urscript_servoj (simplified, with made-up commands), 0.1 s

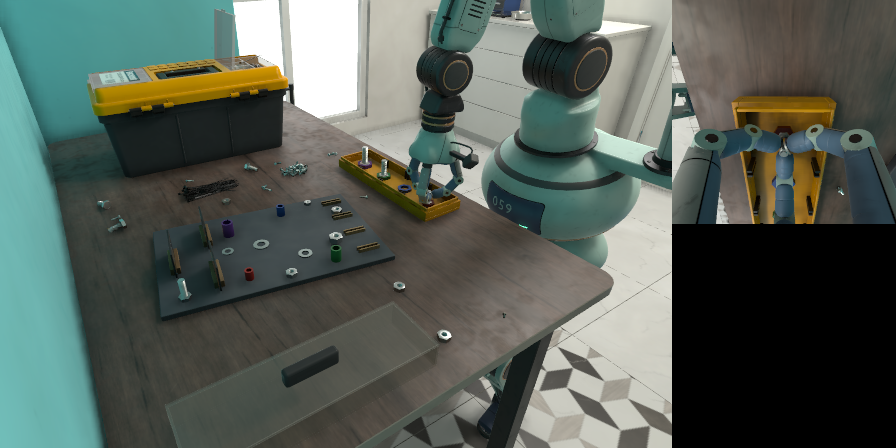R joints 9 9 144 4 16 18, 251 -48 22, 0 -1 -100, 86 -51 0, 9, tips 0 -12 131, 11 6 131, -10 7 131. Torso joints 161. Base. Camera 835 505 453, -46 -71 -53, -83 55 -1
servoj([0.1594, 0.1555, 2.5214, 0.0744, 0.2727, 0.3097])
rq_move(239)
set_thumb([0.000, -0.012, 0.131])
set_index([0.011, 0.006, 0.131])
set_middle([-0.010, 0.007, 0.131])
set_torso([0.161])
set_base([0.000, 0.000, 0.0000])

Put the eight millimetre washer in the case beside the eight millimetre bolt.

rq_move(202)
set_thumb([0.000, -0.023, 0.132])
set_index([0.021, 0.012, 0.132])
set_middle([-0.021, 0.013, 0.132])
